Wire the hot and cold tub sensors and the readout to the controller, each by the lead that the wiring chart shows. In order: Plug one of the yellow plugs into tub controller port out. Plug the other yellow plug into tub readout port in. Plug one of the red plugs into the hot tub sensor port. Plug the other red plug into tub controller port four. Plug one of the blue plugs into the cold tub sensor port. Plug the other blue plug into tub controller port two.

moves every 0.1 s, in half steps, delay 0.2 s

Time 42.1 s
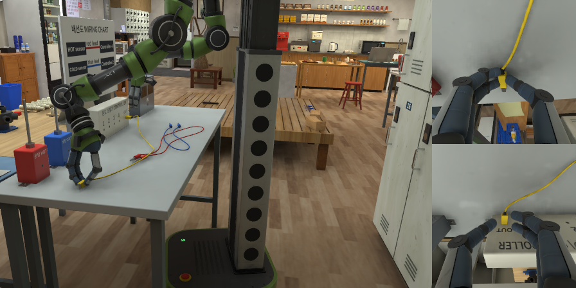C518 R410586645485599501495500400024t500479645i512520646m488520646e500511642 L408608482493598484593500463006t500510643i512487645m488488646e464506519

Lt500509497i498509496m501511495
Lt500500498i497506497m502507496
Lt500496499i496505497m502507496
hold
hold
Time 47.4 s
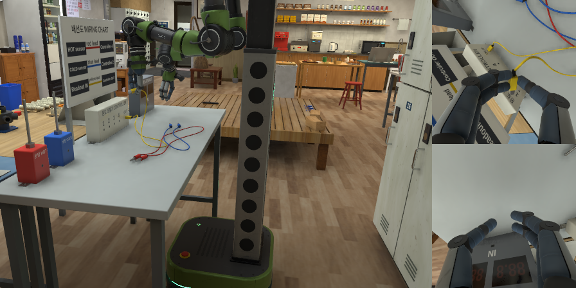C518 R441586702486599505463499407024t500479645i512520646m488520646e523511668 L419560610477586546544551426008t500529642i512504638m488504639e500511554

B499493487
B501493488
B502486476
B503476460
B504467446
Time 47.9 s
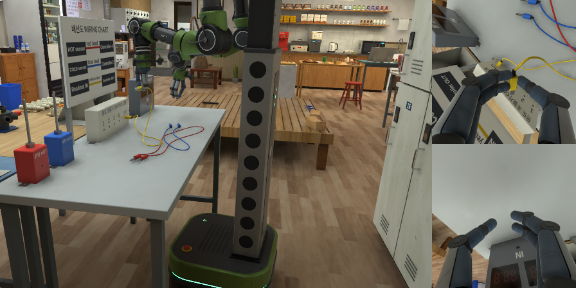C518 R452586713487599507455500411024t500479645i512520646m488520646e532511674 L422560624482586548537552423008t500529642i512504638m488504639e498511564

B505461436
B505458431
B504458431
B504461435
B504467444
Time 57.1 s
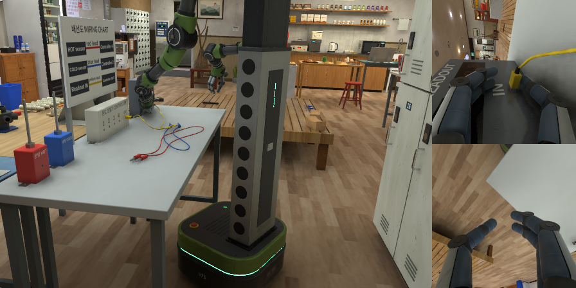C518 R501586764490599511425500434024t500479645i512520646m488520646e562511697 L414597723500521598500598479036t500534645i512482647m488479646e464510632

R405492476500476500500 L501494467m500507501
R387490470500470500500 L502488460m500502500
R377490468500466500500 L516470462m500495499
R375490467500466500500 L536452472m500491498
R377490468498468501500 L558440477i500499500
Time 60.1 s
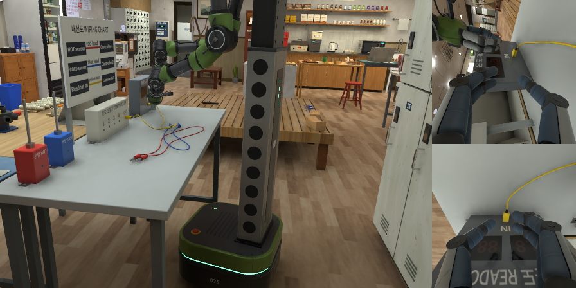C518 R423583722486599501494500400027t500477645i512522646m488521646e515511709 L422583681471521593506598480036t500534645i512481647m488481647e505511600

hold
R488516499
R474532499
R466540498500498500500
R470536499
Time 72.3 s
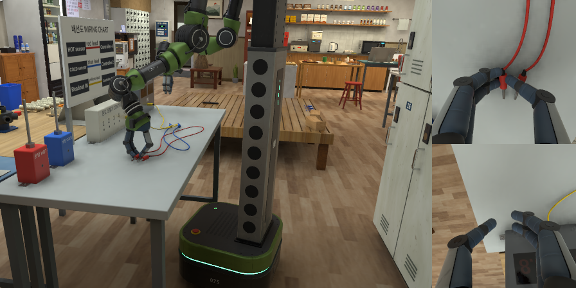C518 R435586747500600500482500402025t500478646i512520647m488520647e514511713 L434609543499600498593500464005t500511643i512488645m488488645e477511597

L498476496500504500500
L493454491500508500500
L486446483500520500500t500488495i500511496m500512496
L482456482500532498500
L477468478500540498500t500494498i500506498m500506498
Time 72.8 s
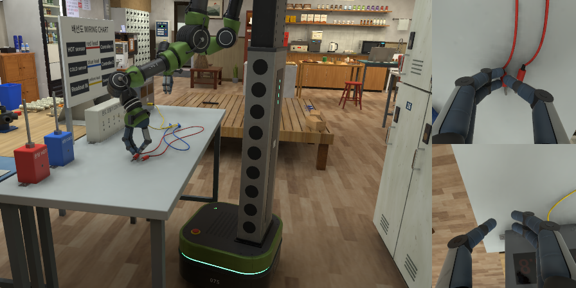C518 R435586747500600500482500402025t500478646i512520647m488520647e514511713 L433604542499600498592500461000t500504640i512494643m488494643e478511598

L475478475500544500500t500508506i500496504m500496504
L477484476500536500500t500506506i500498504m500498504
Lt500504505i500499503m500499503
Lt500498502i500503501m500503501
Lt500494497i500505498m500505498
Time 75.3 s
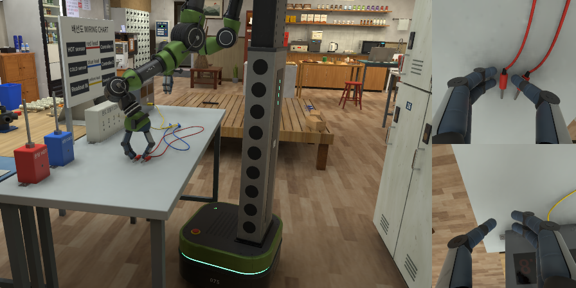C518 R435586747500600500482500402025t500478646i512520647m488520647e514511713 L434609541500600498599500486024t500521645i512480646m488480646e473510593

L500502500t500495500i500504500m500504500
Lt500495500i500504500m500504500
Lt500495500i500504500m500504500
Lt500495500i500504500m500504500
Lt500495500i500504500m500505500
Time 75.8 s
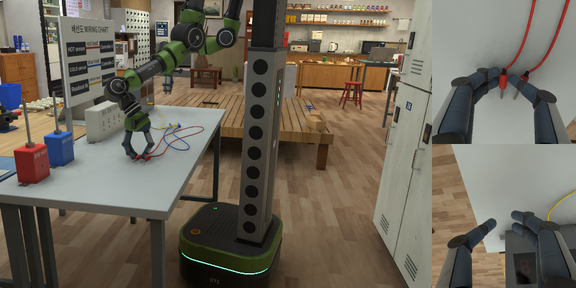C518 R435586747500600500482500402025t500478646i512520647m488520647e514511713 L434609541500600498599499486014t500516646i512485646m488485646e473510593

Lt500499500i500504500m500499500
Li500504501m500499500
Lt500497499i500501500m500502499
Lt500491497i500504498m500507498
Lt500485494i500508496m500512496
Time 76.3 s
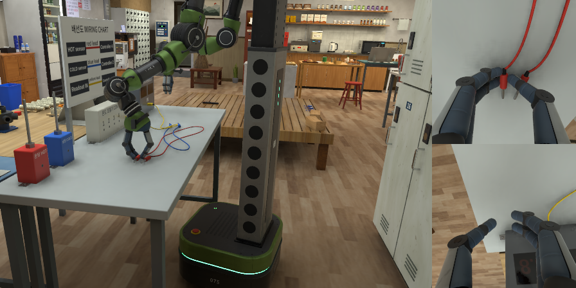C518 R435586747500600500482500402025t500478646i512520647m488520647e514511713 L434609541500600498599499486010t500515646i512489647m488486647e473510593

Lt500483492i500510495m500512495
Lt500485493
Lm500512495
hold
hold
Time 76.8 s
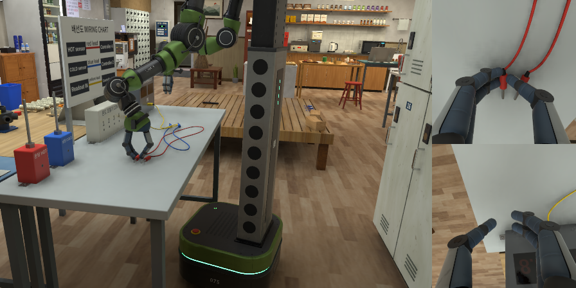C518 R435586747500600500482500402025t500478646i512520647m488520647e514511713 L434609541500600498599500486006t500512645i512490646m488488646e473510593

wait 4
L502474500
L502450500
L502436500
L502442502
L504462502
L502482502
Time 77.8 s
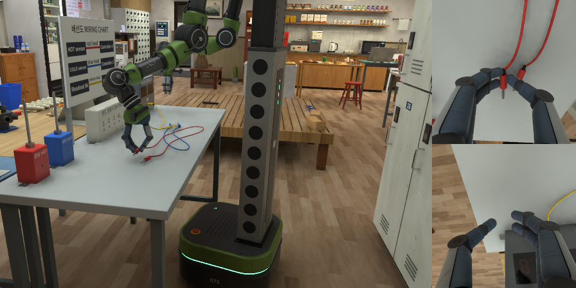C518 R435586747500600500482500402025t500478646i512520647m488520647e514511713 L434601541500600498599500485006t500512645i512489646m488488646e476511596

hold
hold
hold
B499501499
B495506490
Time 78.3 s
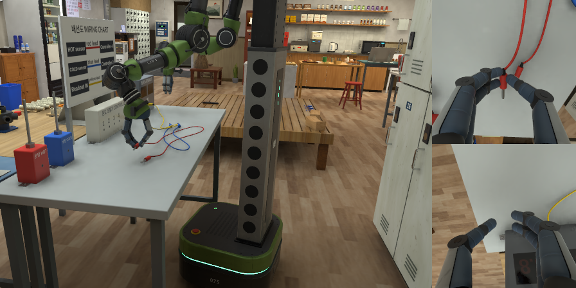C518 R435586747500600500482500402025t500478646i512520647m488520647e514511713 L434598541500600498599500485006t500512645i512489646m488488646e478511597

B487516473
B479527455
B474535443
B471538438
L501502494 B472536440
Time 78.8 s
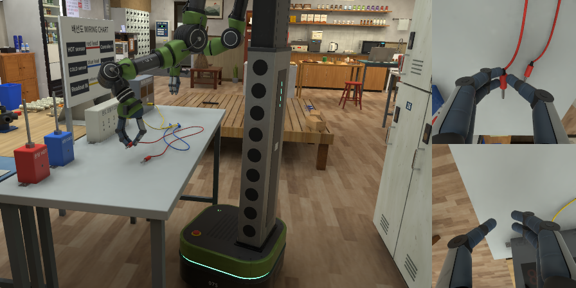C518 R447587747500600500473500404025t500478646i512520647m488520647e522511707 L427597542500600497597500476006t500512645i512489646m488488646e477511594

B476530449
B484521464
B492510482
B494506487
B486510476
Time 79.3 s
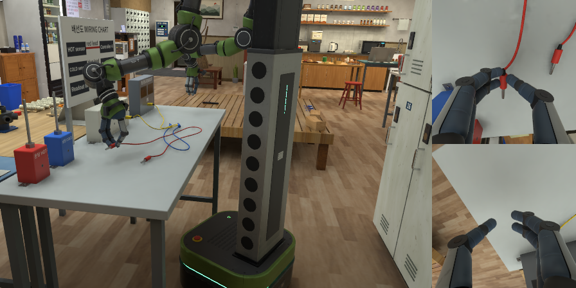C518 R470585739500600501456501410025t500478646i512520647m488520647e537511687 L414598540499600498591500459006t500512645i512489646m488488646e471511584

B474518458
B466524445
B462527438
B463527439
B468523448
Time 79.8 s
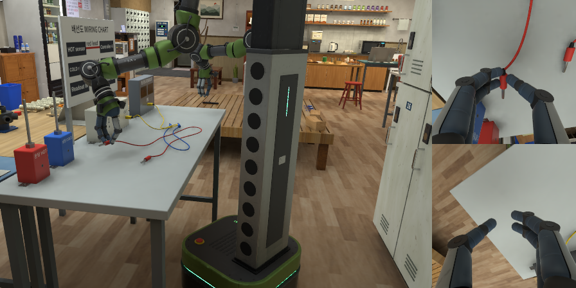C518 R491586735500600500445500417025t500478646i512520647m488520647e548511674 L407597546499600498585500447006t500512645i512489646m488488646e470511580

B478516463
B490508481
hold
hold
hold
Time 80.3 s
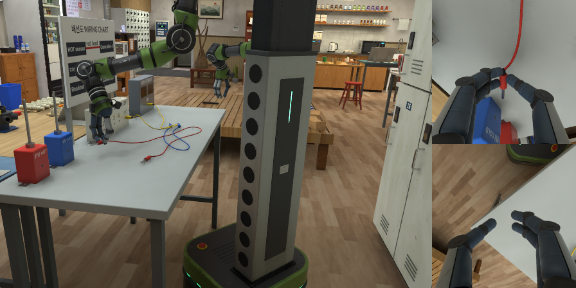C518 R510585724500600501434501425025t500478646i512520647m488520647e560511654 L401598548499600499577500436006t500512645i512489646m488488646e468511574

hold
hold
hold
hold
hold
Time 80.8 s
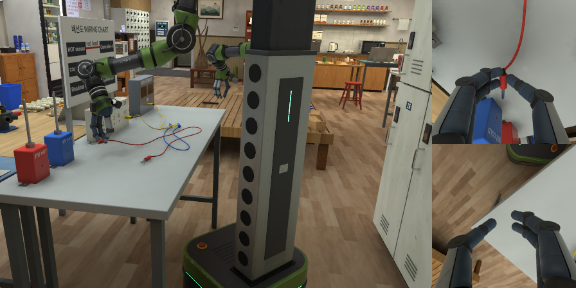C518 R510586725500600500434500425025t500478646i512520647m488520647e560511655 L402598549499600498577500436006t500512645i512489646m488488646e468511574

hold
hold
hold
R503498498 L501498472500514500500
L500498444500528500500
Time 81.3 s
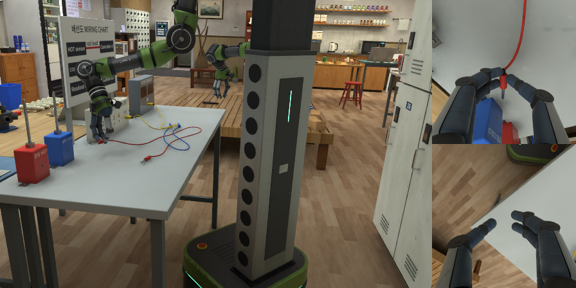C518 R510586725500600500434500425025t500478646i512520647m488520647e560511655 L401598549499600498577500436006t500512645i512489646m488488646e468511574

L498496423500540500500
L497496418498544501500
L496496417498546501500
L498496416498546501500
L498494416498544501500
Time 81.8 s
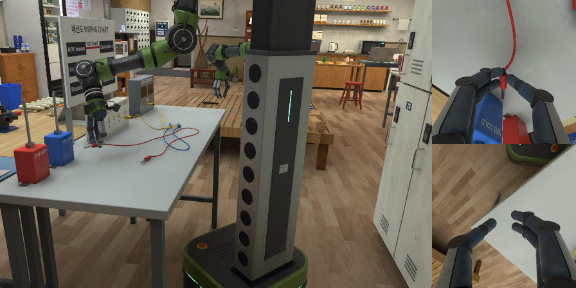C518 R510586725500600500434500425025t500478646i512520647m488520647e560511655 L401598536498600499559500420006t500512645i512489646m488488646e469511573

L498496416498544501500
L498496416500544503500
L498496416500546503500
L498494416498544501500
L496494417497544502500
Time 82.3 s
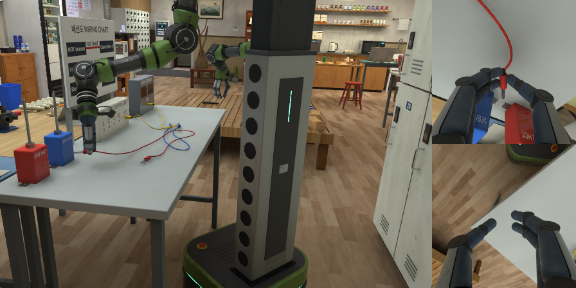C518 R510586725500600500434500425025t500478646i512520647m488520647e560511655 L400597517498600500528501404006t500512645i512489646m488488646e469511570

L496496417497544502500
L494498418498544501500
L486500420498544501500
L479504428498540501500
L470510445500530503500
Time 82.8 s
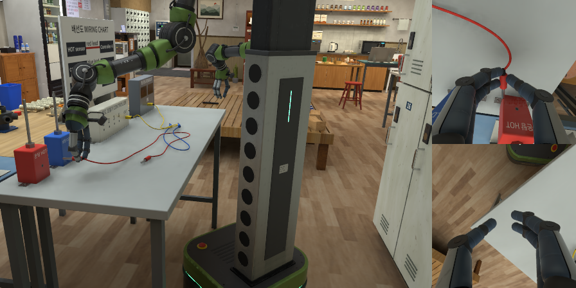C518 R510586725500600500434500425025t500478646i512520647m488520647e560511655 L398597499497600501494501400006t500512645i512489646m488488646e467510564

L467512465500516503500
L476508483
L491504495498502501500
hold
hold
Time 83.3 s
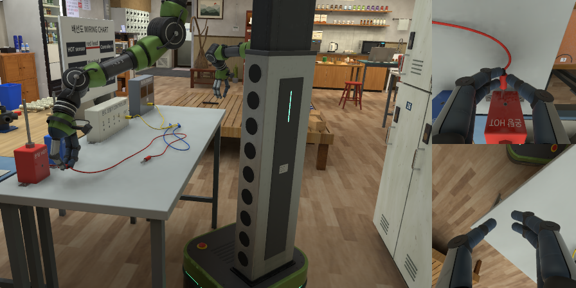C518 R510586725501600500434501425025t500478646i512520647m488520647e560511655 L392599489496600501477500403006t500512645i512489646m488488646e459506556

hold
hold
hold
hold
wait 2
L499498496499500498500
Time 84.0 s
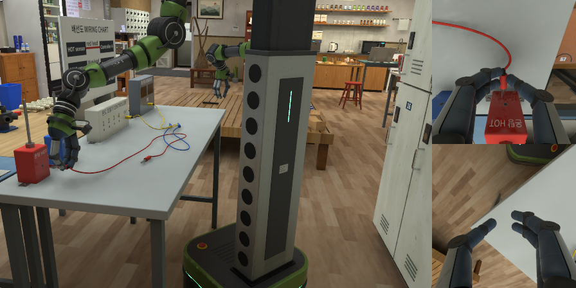C518 R510586725501600500434501425025t500478646i512520647m488520647e560511655 L392599489496600501477500403006t500512645i512489646m488488646e458506555

L492498493500498497500
L485496494
L482496499
L481498502
L480498503
L480498503
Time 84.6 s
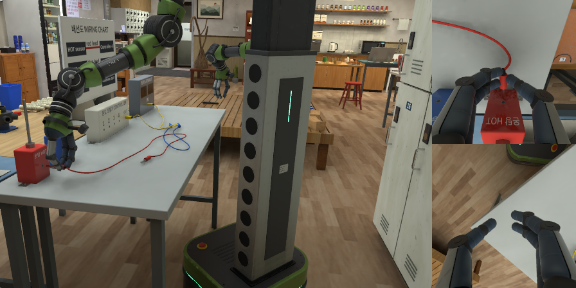C518 R510586725501600500434500425025t500478646i512520647m488520647e560511655 L390599488498600501478500402006t500512645i512489646m488488646e455505554

L478498504
L475498504
L477498503
L484498502
L488496501
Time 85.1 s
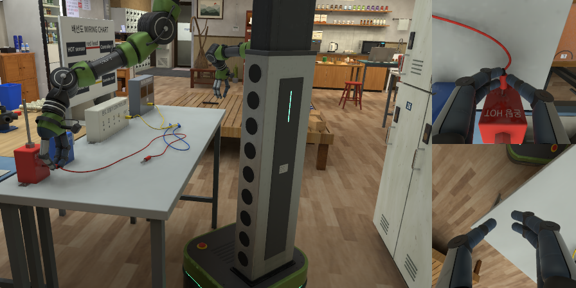C518 R510586725500600500434500425025t500478646i512520647m488520647e560511655 L384599489498600501478500402006t500512645i512489646m488488646e451502552

hold
hold
L490496500t500483492i500512495m500514494
L481498502498500501500t500478488i500516492m500518492
L477498503i500517492m500519492
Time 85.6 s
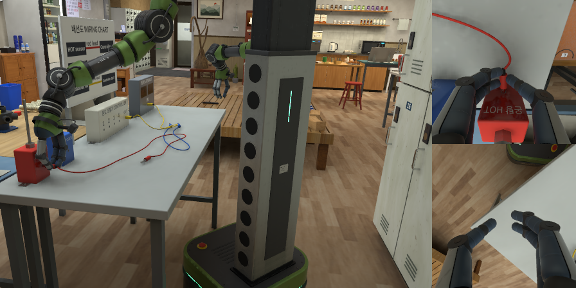C518 R510586725500600500434500425025t500478646i512520647m488520647e560511655 L383599490498600501478500402006t500512645i512489646m488488646e449501551

L474496502t500478488
L472496504
L471498502500502503500
hold
L488496501
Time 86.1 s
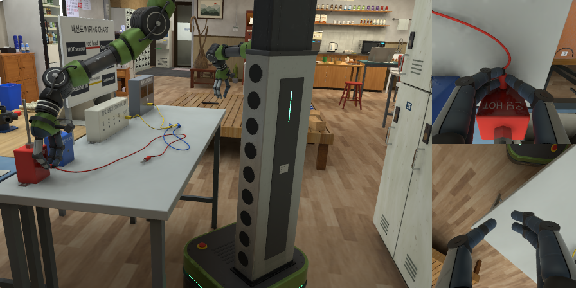C518 R510586725500600500434500425025t500478646i512520647m488520647e560511655 L380599490498600500478500402005t500511644i512489646m488488646e445499549

L500496500
L509498498
L512498499
hold
hold
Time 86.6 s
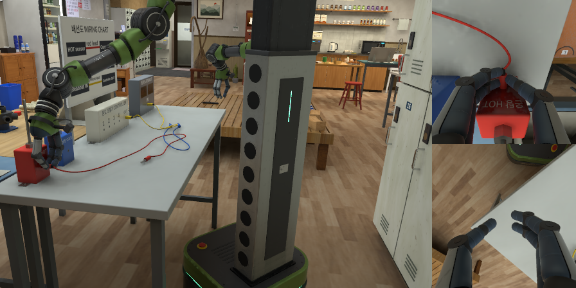C518 R510586725500600500434500425025t500478646i512520647m488520647e560511655 L380599490497600500477500403005t500511644i512489646m488488647e446500550

hold
hold
L504498499t500481490i500515493m500517492
L501498502t500492496i500505497m500507496
L501496502t500506500i500495500m500496499
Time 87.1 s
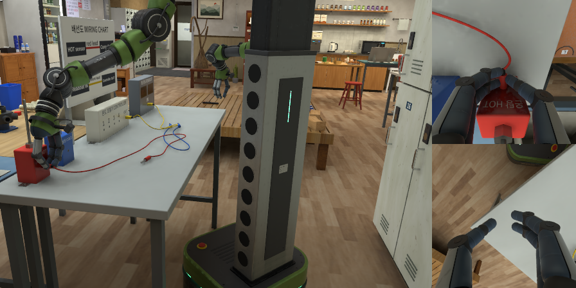C518 R510586725501600500434500425025t500478646i512520647m488520647e560511655 L380599490497600500477499403005t500511644i512489646m488488647e447501550

L503490500t500510502i500491501m500492500
L506474498t500511501i500490501m500492500
L512460499i500493501
L527448502500498500500t500503500i500497500m500498500
L546446510500492500500
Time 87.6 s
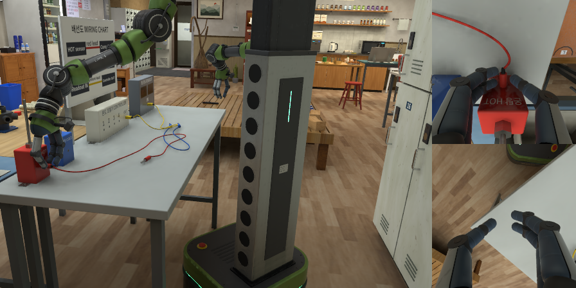C518 R510586725500600500434500425025t500478646i512520647m488520647e560511655 L380597490497600500477499403022t500520645i512481647m488481646e448501551

L559454520500480500500t500499500
L566466530500468500500
L568480538500460500500
L568492546500456500500
L568502548500456500500
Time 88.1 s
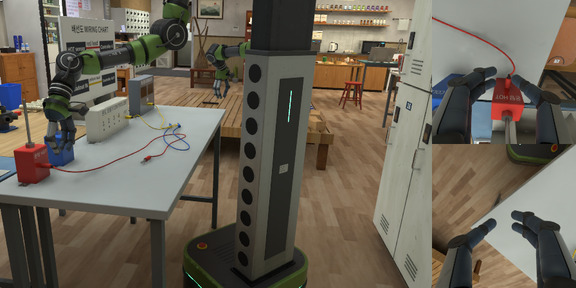C518 R510586725500600500434500425025t500478646i512520647m488520647e560511655 L390587493497600499490499400025t500521645i512480646m488480646e460507559

L567506550502456499500
L565508551502456499500
L564508549502456499500
L564510549500456500500
L564510549500456500500
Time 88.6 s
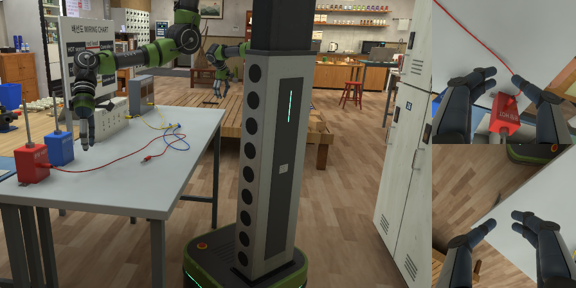C518 R510586725501600500434500425025t500478646i512520647m488520647e560511655 L405588505497600499524499403025t500521645i512480646m488480646e471511568

L565510551502456499500
L565508551502456499500
L563508552502456499500
L565510551502456499500
L565510551502456499500
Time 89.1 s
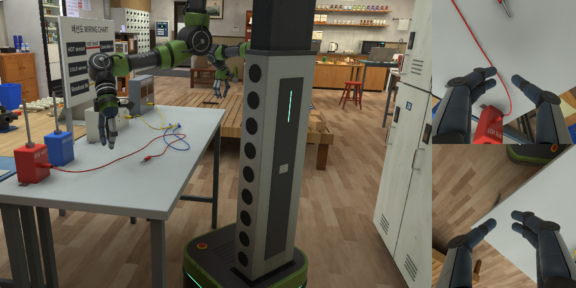C518 R510586725500600500434500425025t500478646i512520647m488520647e560511655 L419590516498600498556500417025t500521645i512480646m488480646e481512575

L565510551500458500500
L563510552500458500500
L562510550500458500500
L561510549503456500500
L560510547503458500500
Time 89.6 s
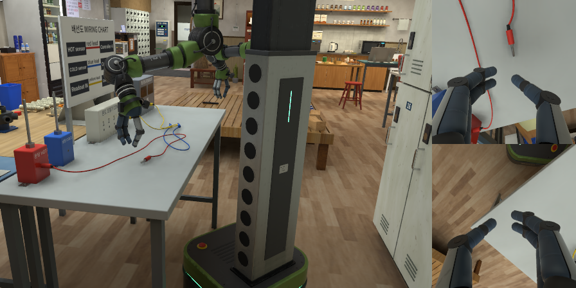C518 R510586725500600500434500425025t500478646i512520647m488520647e560511655 L433592528498600497580500440025t500521645i512480646m488480646e490512580

L555508541502464499500
L544506534502470499500
L529504521502482499500
hold
L504500502500498500500
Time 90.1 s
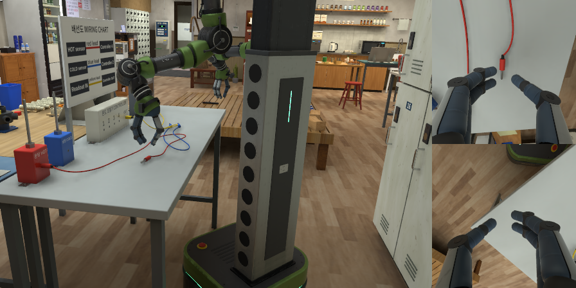C518 R510586725500600500434500425025t500478646i512520647m488520647e560511655 L444594537499600498594500465025t500521645i512480646m488480646e499511585

hold
hold
L497524500
L492548503501500502500
L491562505
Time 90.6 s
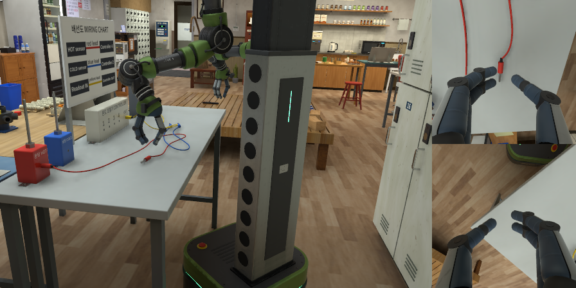C518 R510586725500600500434500425025t500478646i512520647m488520647e560511655 L445595538499600498594500467025t500521645i512480646m488480646e500511586

L492560503
L496550501
L500538500
L502522499
hold
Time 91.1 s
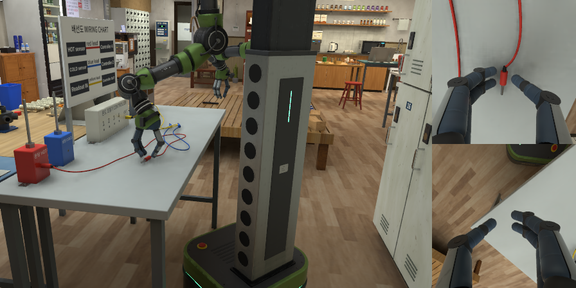C518 R510586725500600500434500425025t500478646i512520647m488520647e560511655 L443607539499600498594500467025t500521645i512480646m488480646e495511583

hold
Lt500498500i500501500m500501500
Lt500495499i500504499m500504499
Lt500492497i500507498m500506498
Lt500487495i500511497m500510497
L503502500t500488495i500510497m500510497
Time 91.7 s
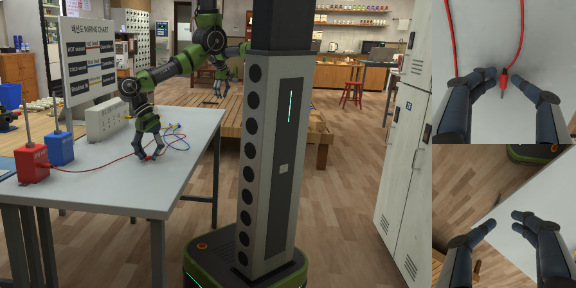C518 R510586725500600500434500425025t500478646i512520647m488520647e560511655 L443609539499600498594500467022t500520645i512480646m488481646e494512582

hold
Lt500493498i500506498m500507498
hold
hold
Lt500493498i500507498m500508498
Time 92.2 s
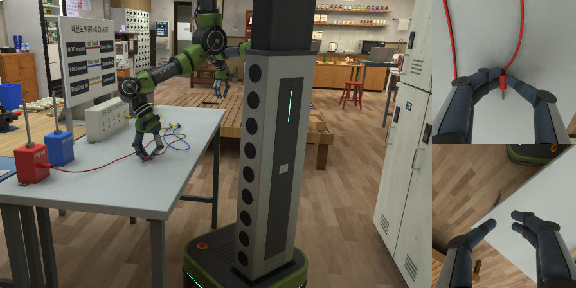C518 R510586725500600500434500425025t500478646i512520647m488520647e560511655 L443609539499600498594500467007t500511642i512488644m488487645e494512582

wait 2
L502500499t500492497i500508498m500509497
hold
L501496502
L499476508502504499500
L496454518500510500500
L492452532500522500500
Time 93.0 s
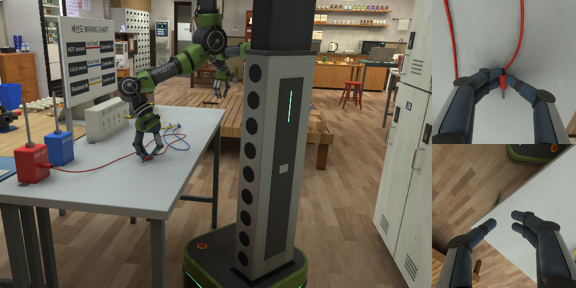C518 R510586725500600500434500425025t500478646i512520647m488520647e560511655 L443609539499600498594500467006t500511643i512488645m488487645e494512582

L488466543500534500500
L485484555500544500500
L481494560500546500500
L479502567501546502500
L477506571503546500500
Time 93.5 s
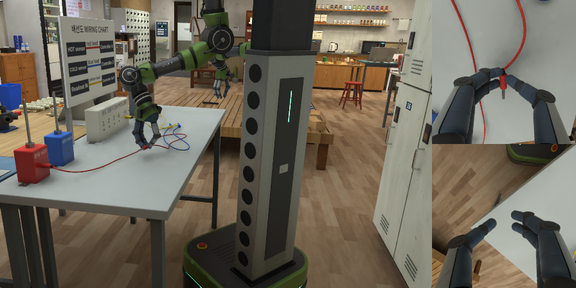C518 R510586725500600500434500425025t500478646i512520647m488520647e560511655 L441601548499600498585500447006t500511643i512488645m488487645e501511583

L476508577503546500500
L476508580503546500500
L472506585501546502500
L470502592501546502500
L468496599501546502500
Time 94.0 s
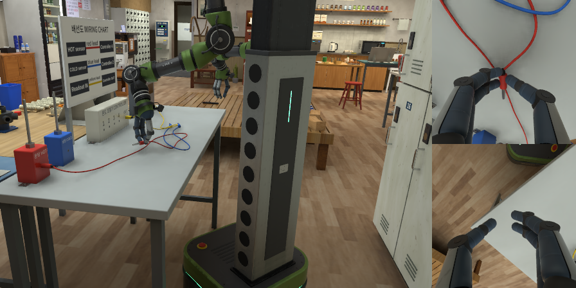C518 R510586725500600500434500425025t500478646i512520647m488520647e560511655 L435603565499600499560500420006t500511643i512489645m488487645e503510577

L466490605501546502500
L466486610503546500500
L464482614503546500500
L469480616503546500500
L471480616501546502500
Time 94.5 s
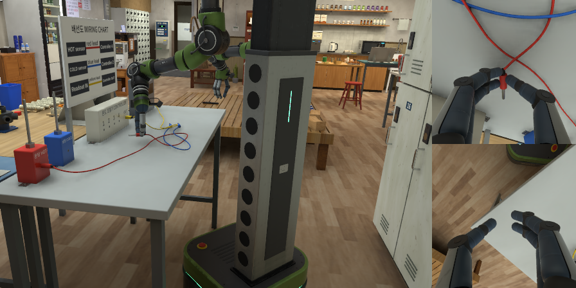C518 R510586725500600500434500425025t500478646i512520647m488520647e560511655 L427601588497600499528500404006t500511643i512489645m488487645e497511571

L475484611501548502500
L474486604501546502500
L471492593500544500500
L468498583500540500500
L467506561500530500500
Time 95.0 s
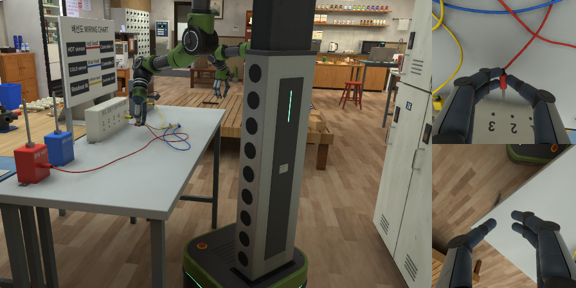C518 R510586725500600500434500425025t500478646i512520647m488520647e560511655 L421598613496600500493499400006t500511643i512489645m488487645e486512576

L466510541503518500500
L476508521503508500500
hold
hold
hold
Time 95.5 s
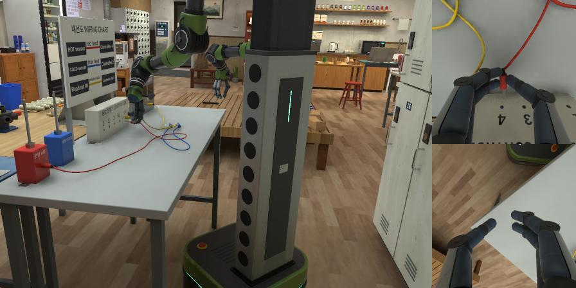C518 R510586725500600500434500425025t500478646i512520647m488520647e560511655 L414599624497600500475500403006t500511643i512489645m488487645e477512584

L490498503499500498500
L479498509499500496500
L472496509
L475498507
L478498504
